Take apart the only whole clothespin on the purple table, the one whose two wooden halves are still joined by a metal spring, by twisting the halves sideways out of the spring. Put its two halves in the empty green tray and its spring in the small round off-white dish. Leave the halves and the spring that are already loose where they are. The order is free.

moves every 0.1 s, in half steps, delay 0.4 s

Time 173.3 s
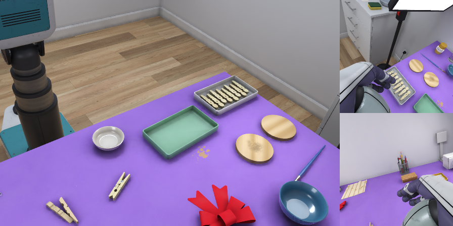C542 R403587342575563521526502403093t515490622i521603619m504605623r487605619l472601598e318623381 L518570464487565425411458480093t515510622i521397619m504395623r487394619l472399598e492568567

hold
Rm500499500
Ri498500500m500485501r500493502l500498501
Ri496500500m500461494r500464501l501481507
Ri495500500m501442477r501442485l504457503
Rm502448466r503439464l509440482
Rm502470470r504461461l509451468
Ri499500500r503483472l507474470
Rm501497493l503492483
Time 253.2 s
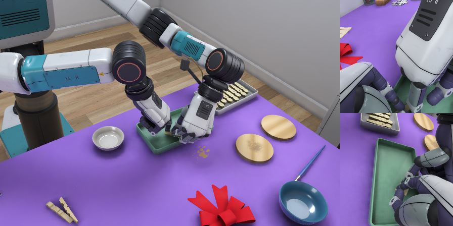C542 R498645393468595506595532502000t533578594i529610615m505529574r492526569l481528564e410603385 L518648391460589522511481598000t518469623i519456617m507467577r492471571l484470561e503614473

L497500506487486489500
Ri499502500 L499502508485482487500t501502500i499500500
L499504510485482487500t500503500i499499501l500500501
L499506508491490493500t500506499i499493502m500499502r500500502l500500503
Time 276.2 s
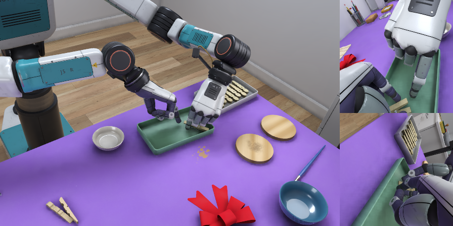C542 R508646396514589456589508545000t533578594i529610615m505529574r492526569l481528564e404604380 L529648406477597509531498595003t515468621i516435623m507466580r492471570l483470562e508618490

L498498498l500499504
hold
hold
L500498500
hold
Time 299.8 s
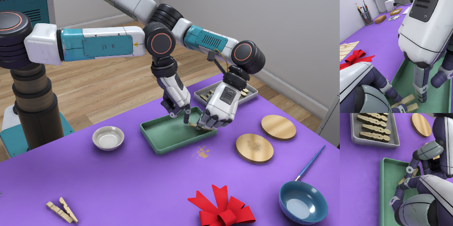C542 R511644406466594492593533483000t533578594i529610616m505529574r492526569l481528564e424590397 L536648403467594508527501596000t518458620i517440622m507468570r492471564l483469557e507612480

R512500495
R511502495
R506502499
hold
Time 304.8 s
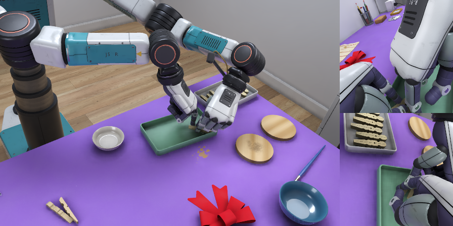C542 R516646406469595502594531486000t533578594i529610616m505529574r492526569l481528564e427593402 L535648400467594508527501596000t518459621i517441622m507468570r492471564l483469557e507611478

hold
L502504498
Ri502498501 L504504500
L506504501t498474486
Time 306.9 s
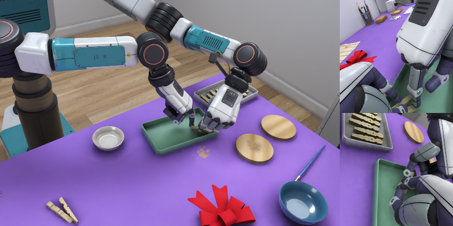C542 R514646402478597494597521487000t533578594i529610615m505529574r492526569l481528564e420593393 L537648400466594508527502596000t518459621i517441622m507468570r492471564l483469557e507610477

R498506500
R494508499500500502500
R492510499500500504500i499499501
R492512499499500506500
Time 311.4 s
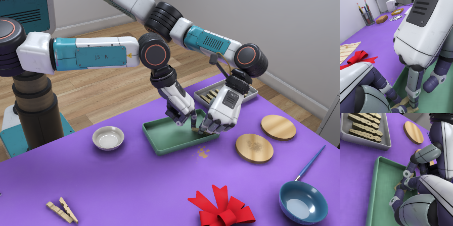C542 R516646400478597490597521490000t533578594i529610615m505529574r492526569l481528564e421593394 L537648399467594508526502596000t517459621i516441622m507468570r492471564l483469557e506609475

R500502500i499499500
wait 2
Ri499499501
hold
R502500498
R504502496
R507502495
R505502494i500501500
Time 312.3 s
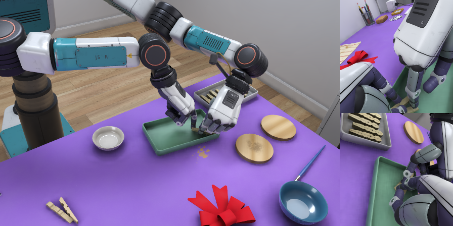C542 R516646400478597490597521490000t533578594i529610616m505529574r492526569l481528564e421593394 L537648399467594508526502596000t517459621i516441622m507468570r492471564l483469557e506609474

R500504496i499502499
R498508498500502502500i499502499
R496514500500502504500i498503498
R496518500501500506500
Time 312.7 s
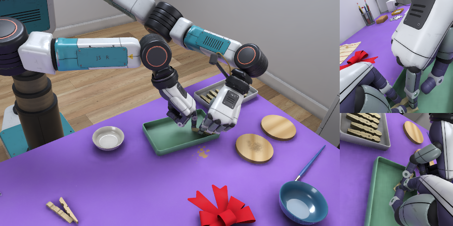C542 R517646399478597490597521490000t533578594i529608617m505529574r492526569l481528564e422593395 L537648399467594508526502596000t516459621i516441622m507468570r492471564l483469557e506609474

R494522499
R496522500499502508500
R496522498499502508500i499500500
L500506500
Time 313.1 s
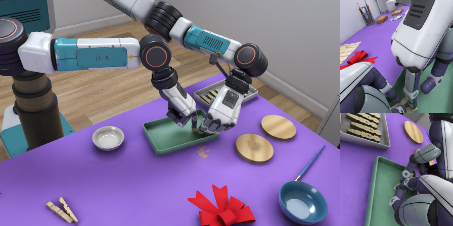C542 R516647399479597490597520490000t533578594i529609616m505529574r492526569l481528564e422594395 L537648399467594508526502596000t516459621i516440622m507468570r492471564l483469557e506609474

R496520498
hold
Ri500500501 L500506500496502502500
R496520498 L500506500490502501500
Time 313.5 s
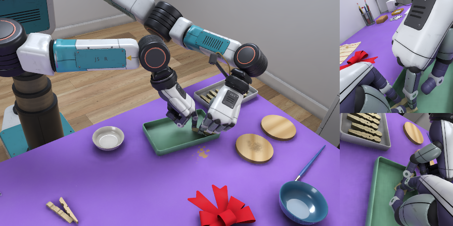C542 R516647399480597491598520491000t533578594i528610615m505529574r492526569l481528564e421594395 L537648399467594507526502596000t515458621i516440622m507468570r492471564l483469557e506609474

R496522500501502510500i500501500 L500506500488500503500
R498522500i500502499 L500506498490500503500
L500508498490502503500
R496522500501500510500i501503499 L500508498488502501500
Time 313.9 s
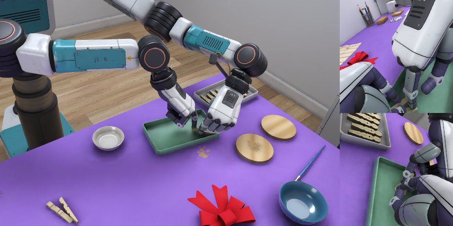C542 R516647399480598491598519491000t533578594i528610616m505529574r492526569l481528564e421594394 L537648399466594505527504596000t515459621i516440622m507468570r492471564l483469557e506609475

R496522502i502503499 L500508496488500501500
R498522502501502508500 L498508496488502503500
Ri503503498
hold
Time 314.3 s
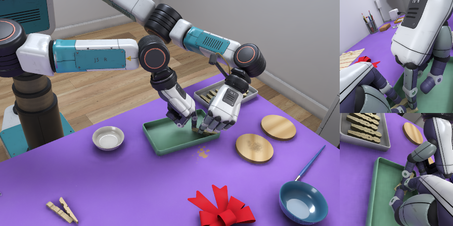C542 R516647400480598492598519491000t533578594i527609616m505529574r492526569l481528564e421594395 L537648399465594498526512596000t516459621i516440622m507468570r492471564l483469557e506612477

Ri503502499 L498514496500500500500t505473487i505524489
Ri502498501
hold
L498516498t505475487i505525488
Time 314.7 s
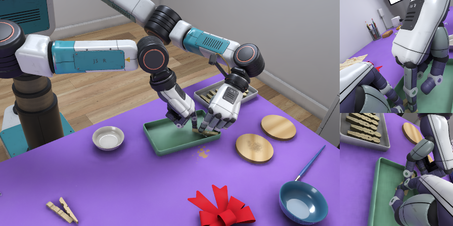C542 R516647400480598493598519490000t533578594i528612615m505529574r492526569l481528564e421595394 L537647399464593492527519595000t514456620i517446621m507468570r492471564l483469557e506614480

R500508500i500495502 L500512500
R500496500497500508500i499495503 L500510502t504475486i505527487
R502492500495500506500i498494503 L500508502
R502490500496498502500i497493503
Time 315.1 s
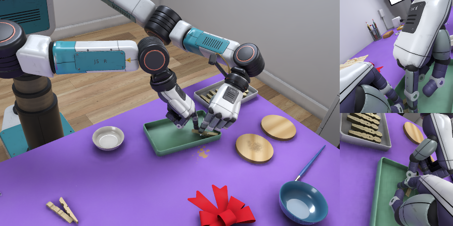C542 R516648400479598493597520490000t533578594i531616613m505529574r492526569l481528564e421595395 L537647398464593491526520594000t515453620i517444621m507467571r492471564l483469557e506614480

R501494494499490492500i498496502e488496483
R499504488503480484500i498496501
R497510486504476482500i499500500
R499510486504474480500i499501499e467518467 Lt500498499i500507498m500497515r499498512l499498513
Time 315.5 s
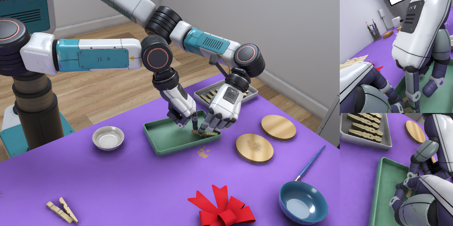C542 R517647400477597491597522490000t533578594i531611615m505529574r492526569l481528564e422594396 L537647398464593491526519594000t516452620i517443621m507467571r492471564l483469557e506614480

R501510486504474480500i500503499e469516471 Lt502487494i502518494m500499511r499499509l500499510
R501510486506476480500 Lt504478487i505528488m500500505r499499502l500499505
R501512488506476480500 Li505527488m500501499r500501496l501500496
R503512486506474480500e477522486 Lt503475486i505527487m501501498l501500496
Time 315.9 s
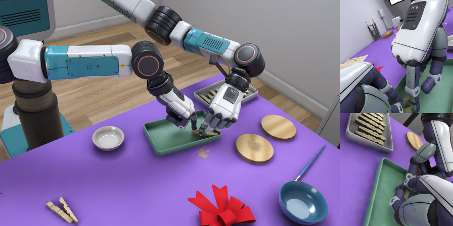C542 R517648398490599490599511505000t533578594i529608617m505529574r492526569l481528564e418596391 L537647398464593491526519595000t515452620i517443621m507467571r492471565l483469557e506614480

R505510486506474480500e483520492 Lm501501497r500501496l501500496
R505508486504476482500 Lr500501496l501500496
R503508490501486488500 Li505529486m500501498r500501496
R501508494 Lm500501498r500500496
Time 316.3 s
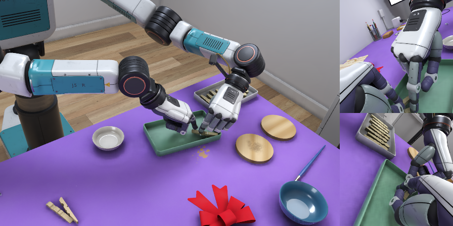C542 R518650395506600493597495524000t533578594i529611616m505529574r492526569l481528564e411601385 L537647398464593491526519594000t516453620i517444621m506467574r492471571l483469562e506614480

R500504498 Lt503476486
Lr500500497
Ri500499500 Lr500500497
hold
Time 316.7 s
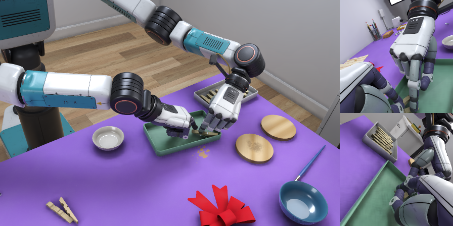C542 R519652392518598497592485537000t533578594i529611616m505529574r492526569l481528564e409605385 L537647398464593491526519594000t516452620i517443621m507467572r492472567l483469558e506614480

R500500500
R498498496
R497498492
R499500494
R498504498
R498508500
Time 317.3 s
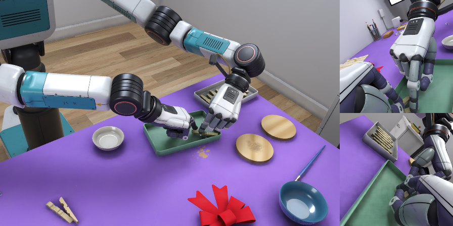C542 R519652392518598497592484537000t533578594i529610615m505529574r492526569l481528564e408605385 L537647398464593491526519594000t516452620i517443621m506467572r492472565l483469557e506614480

R496512498
R496514498
R496516500
R496514500i500498501
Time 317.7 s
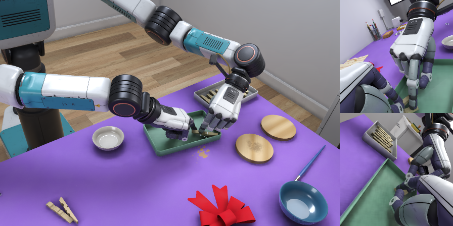C542 R519652391518598497592484537000t533578594i529610615m505529574r492526569l481528564e408606384 L537647398464593491526519594000t516452620i517443621m506467572r492472565l483469557e506614480

hold
R500512500i500495503
Ri500493504
Ri500494503 Li505528487
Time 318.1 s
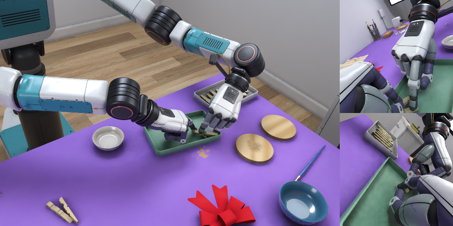C542 R518654391519598497591483537000t533578594i529614614m505529574r492526569l481528564e407607384 L537647398464593491526519594000t516452620i517443621m506467572r492472565l483469557e506614480

R498514500i499492503 L498506500t502485492i503521492m500500502r500499502l500500502
R498516500 L498502500504500500500t500502499i500505498m500501508r499498508l500500508
R496518500i499492504 L498500498510494499500t499515502i498494501m500500511r499499507l500500510
R496520498 L499500494516490499500t499515502i497492501m500497512l499499510
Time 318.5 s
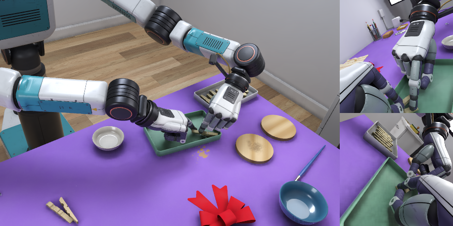C542 R518654391520598498591482537000t533578594i529614614m505529574r492526569l481528564e407607384 L537647398464593491526519594000t516452620i517443621m506467572r492472565l483469557e506614480

Ri500490504 L499500492518488498500m500497509r500499503
Ri500488505 L499498490520486498500i499495501m500497505r500499503l500499505
L499498492520486498500m500499503r500499503
R496518500i499487505 L499496492518488498500r500499503
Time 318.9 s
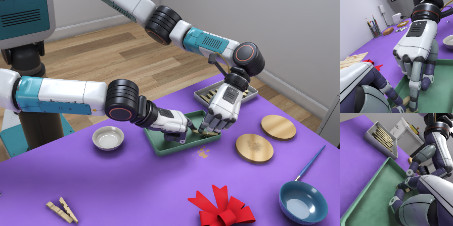C542 R518654391520598498591482537000t533578594i529615614m505529574r492526569l481528564e406608384 L537647398465593493525516596000t516457620i517443621m506467576r492470571l483469563e506614480

L501502494510492499500i500501500l500499502
Ri499486505 L502506498
L500512500
Ri500486505 L500510500
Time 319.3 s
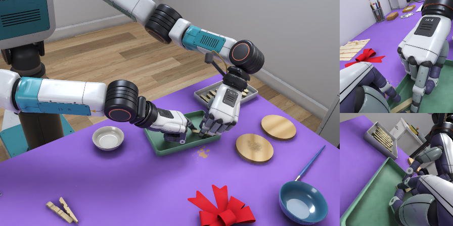C542 R518654391521598498591481537000t533578594i529615614m505529574r492526569l481528564e406608384 L536647397466594505514499599004t515468622i515435623m506464586r492469577l482468569e506612478

Ri500486505 L500506500
hold
hold
Ri500485506
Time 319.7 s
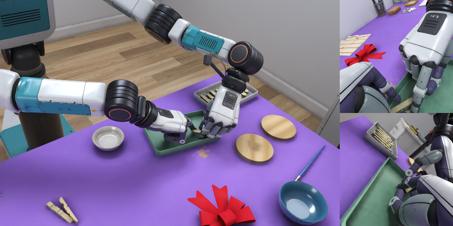C542 R518654391521598498591481537000t533578594i529614614m505529574r492526569l481528564e406608384 L536648396466594507511497599004t515469622i516436622m506464587r492468578l481468571e506612477

hold
Ri499484506
Ri499482506 L500502500t501500500
hold
Ri499481506
L500500500
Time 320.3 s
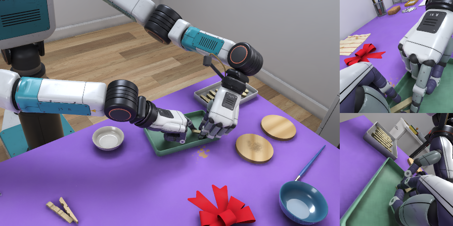C542 R518654391521598498591481537000t533578594i529614614m505529574r492526569l481528564e406608384 L536648396466594507511497599004t515469622i516436622m506464587r492468578l481468571e506612477

Ri499481506 L500500500502500500500t500498500i500502500
R496520498 L500500498506500501500t500495500i501505499
R498520496i499481506 L500498496508500499500
R500520496i499481506 L500498496506500499500t500495500
R500522498 Lt499498500i499497501
Lt500499499i499493501
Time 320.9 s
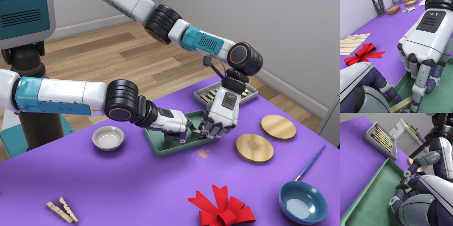C542 R518654391521598499591481537000t533578594i529612615m505529574r492526569l481528564e406608384 L536648397466594507511496599003t515468622i516437622m506464587r492468578l481468571e506612477

Lt501488495i501504499m500501498r500501497l501500498
Ri498483505 Lt503478490i503518495m500502496r500501496l502501496
Lt504471485i505526490m500502496r500501496
Lt504476487i504523491m500502496r500501496l502501496
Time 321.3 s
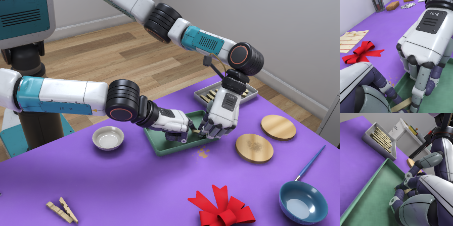C542 R519653391521598499591481537000t533578594i530610616m505529574r492526569l481528564e407608384 L536648396467594511511492599000t515464623i516440622m506464587r492468578l481468571e506610475

Ri498484505 Lt503476489i504522492m500502496r500501496l502501496
Lt501484494i502512496m500502496r500501496
Lt500488496i501509498m500502496r500501496l501501496
R498524498i499485504 Lm501501496r500501496l501501496
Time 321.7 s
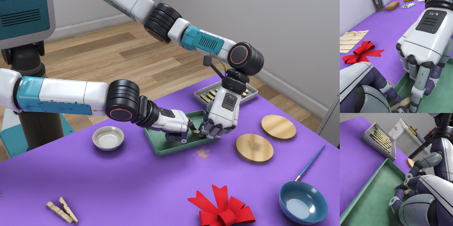C542 R519653391522598499591480537000t533578594i529609616m505529574r492526569l481528564e407608384 L536648396467594511511492599000t516460621i516441622m506465585r492469575l482469567e506610475

R500524500 L500502496t501487495m501501496r500501496
R500524502i499486504 Lm501501496r500501496l500500498
R502524504 L501504494t501484494i501510497m500501496r500501496
R502526504i499488504 Lt501481492i502512496m500501496r500500496l500499499
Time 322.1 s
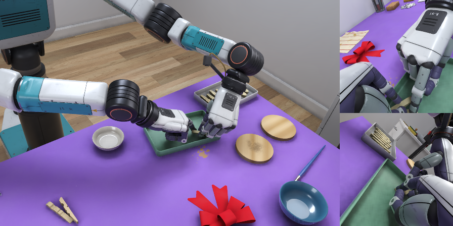C542 R519653391522598499591480537000t533578594i528609616m505529574r492526569l481528564e407608384 L536648396467594511511492599000t515460621i516441622m506466582r492470572l484470563e506610475

R503526506i500489503 L501504492t502478490i503515495m500501496
R503528506 Lt502475488i503518494m500501496r500500497l501499499
Lt503472486i503520493m500501496
Ri502493502 L501504494t503470484i503522491m500500496r500500497
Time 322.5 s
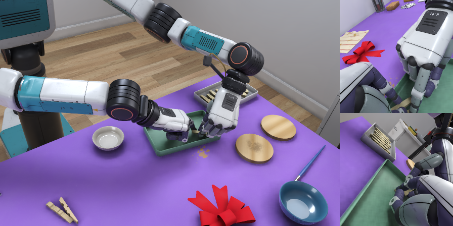C542 R520653391522598499591480537000t533578594i528607617m505529574r492526569l481528564e407608385 L536648396467594511511492599000t515461622i516442621m507467578r492472567l483470559e506610475

Ri502495502 Li503521491
Ri502496502 Lm500499498
Ri503496501
R499530506497498508500i503495502 L501506494
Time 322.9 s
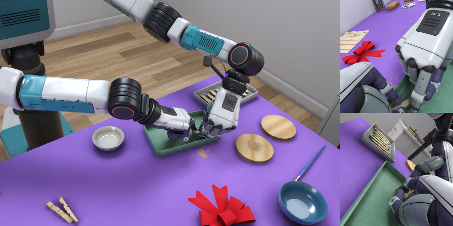C542 R520653392523597499591479536000t533578594i527603618m505529574r492526569l481528564e408608385 L536648396467594512511492599000t516462622i518444621m507468573r492472565l483469557e506609474

R499532508497498506500 L501508492
R501532508497500506500i503497501 L501508492
R501524506498500504500 L500510496
R499526508498500502500i501496501 L502512498
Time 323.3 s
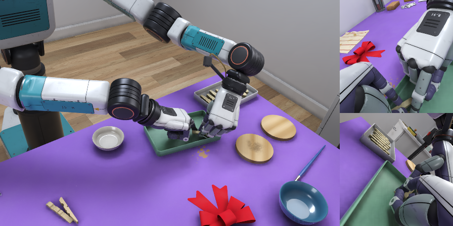C542 R520653392523597499591479536000t533578594i527605618m505529574r492526569l481528564e408608385 L536648395467594512511492599000t515462622i517444621m507467570r493472564l483469557e506609474

L502512496
R501524506497498506500i502498501
Ri502498500
hold
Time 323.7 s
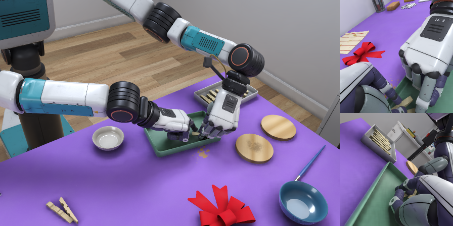C542 R520655393525597500590476536000t533578594i529607617m505529574r492526569l481528564e407610385 L536648394467594511511492599000t516460622i516442621m507467570r493472564l483469557e505609473

Ri502498500
R501516506i502497501
R500500502i503497501 L500508500
R498484500495500508500i503497501 L500504500
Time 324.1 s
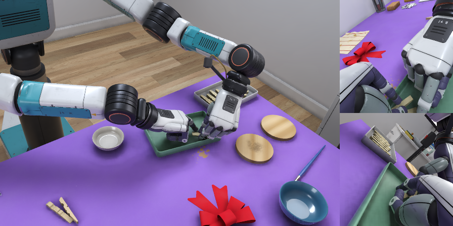C542 R520655393527596501590474536000t533578594i529609616m505529574r492526569l481528564e406611385 L537648394467594511511492599000t517460621i516442621m507467570r493472564l483469557e505609472

R488480503485508507500i502497502
R475482508473516506500i500499501e481458468 L500504502500502500500t501472484i504524490
R474488504470518503500i498502500e482460472 L502504504500508500500
R480494500472518503500i498503499 L503504508500516500500
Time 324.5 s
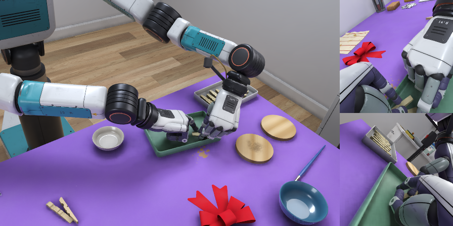C542 R520655393526596501590475536000t533578594i529610615m505529574r492526569l481528564e406611385 L537648394467594511512492599000t517460621i516442621m507467570r493472564l483469557e505609473

R488500501474518504500 L503504510500520500500
R496502504474518502500 L503504510500520500500
R500500504482512500500 Lt503474486i503526489
L500504504502504500500
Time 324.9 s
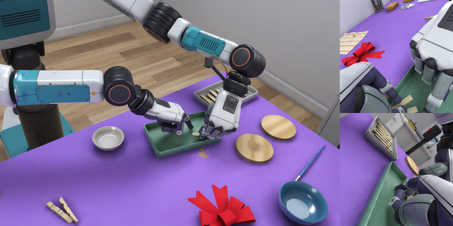C542 R517652394523596486593483532000t533578594i531607617m505529574r492526569l481528564e403604380 L537648394467594512513492599000t516459621i517441622m507467570r493472564l483469557e505608472

L500504502502502500500
hold
hold
R504500496 L502506502
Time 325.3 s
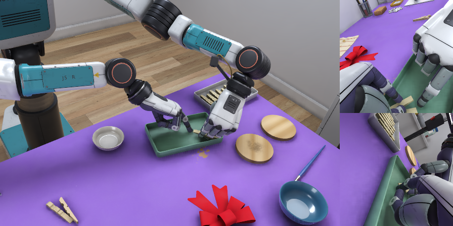C542 R514651393518592465597489522000t533578594i529610616m505529574r492526569l481528564e404603380 L538648396469594516526493596000t515458621i518440622m507467570r493472564l483469557e504603467

R507500495 L502508502
R509500495i500500499
R509502495
R502506496
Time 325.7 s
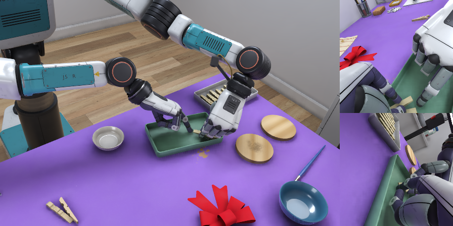C542 R514651393518591464597490521000t533578594i529610616m505529574r492526569l481528564e404603380 L537648396469594516527492596000t515458621i516440622m507467570r493472564l483469557e504602466

R498510500i500499501
R496514502
R496516502i500499501
R496516500
